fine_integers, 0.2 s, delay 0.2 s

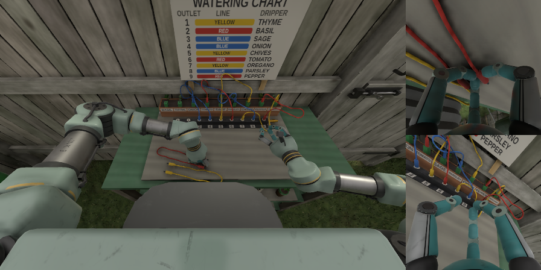R 481 -302 163, 97 10 -22, 10 -99 1, 17, tips 0 -34 147, 8 3 147, -6 3 146. L 398 6 18, 0 -18 -98, 96 -28 6, 7, tips 0 25 131, 5 1 131, -5 0 131. Base. Head 0 53. Camera 100 -2 632, 60 0 -80, 0 -100 0
48085,-30169,16283,-24072,-1276,-19205,1698,0,-3380,14660,780,349,14724,-636,318,14617,39758,576,1804,23964,17825,-1627,745,0,2476,13088,510,86,13111,-523,42,13089,0,0,0,-16,9207

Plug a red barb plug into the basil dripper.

48081,-30139,16305,-24068,-1277,-19211,1574,0,-3375,14663,730,425,14705,-511,294,14554,40652,3131,11165,25898,11276,-2148,1881,0,1275,12439,-1791,1036,10761,1777,992,10839,0,20,2,-4,9202
